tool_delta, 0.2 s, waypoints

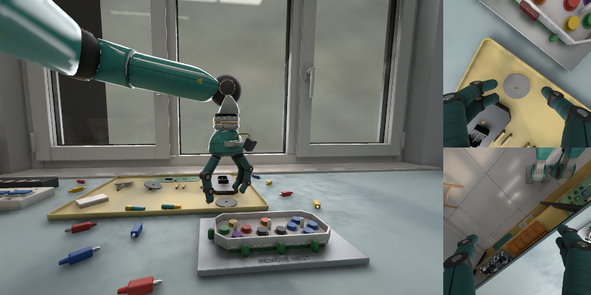R 369 -56 -30, 0 100 0, -83 0 56, 126, tips 0 -75 146, 12 74 147, -12 74 147. L 13 146 410, 2 100 -1, -79 1 -61, 70, tips 0 50 146, 12 -39 141, -12 -36 138. Base. Head 34 6. Camera 181, 0 10 100, 100 0 0

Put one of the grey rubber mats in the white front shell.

R500500500 L497499507500498502490t500491493i500504493m500502495 B500500500
